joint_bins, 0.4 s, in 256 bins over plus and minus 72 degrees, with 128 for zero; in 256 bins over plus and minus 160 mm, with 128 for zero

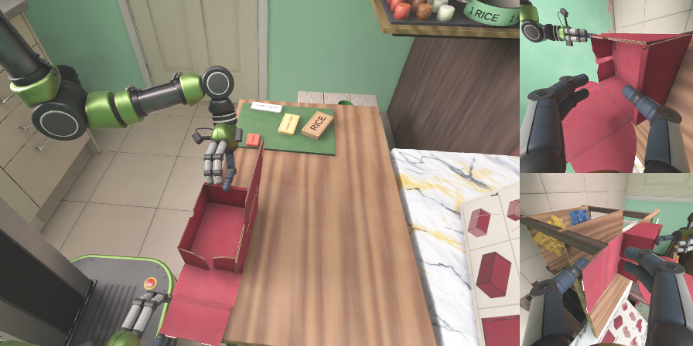R joints 5 -18 107 16 -80 -91, 392 -108 39, 20 81 -56, -8 58 81, 50, tips 0 -34 146, 12 33 147, -12 33 147. L joints 18 2 97 27 -97 -113, 472 170 114, 0 -90 -43, 25 42 -87, 48, tips 0 32 145, 12 -33 147, -12 -33 147. Torso joints 606. Base. Camera 599 -277 663, -5 66 -75, 100 7 -1

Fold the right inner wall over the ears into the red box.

120 136 139 131 113 140 101 128 128 128 128 128 128 128 128 128 128 128 128 128 128 128 167 128 128 128 128 128 128 128 128 128 128 128 128 128
